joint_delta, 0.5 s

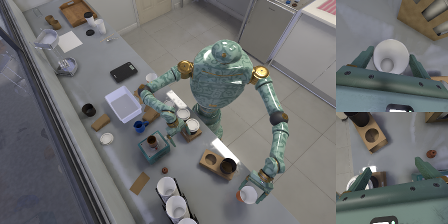R joints 81 57 -58 111 113 -89 30, 522 -209 195, 38 43 -82, 74 -67 -1, 110. L joints 90 23 -70 45 -109 56 -31, 776 178 172, 65 -41 -64, -54 -84 0, 88. Torso joints 330. Base. Camera 898 -186 1199, -48 -12 -87, -15 99 -5

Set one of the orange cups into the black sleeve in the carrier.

R507574530487615456390500 L548519510492549584390499 B500500500
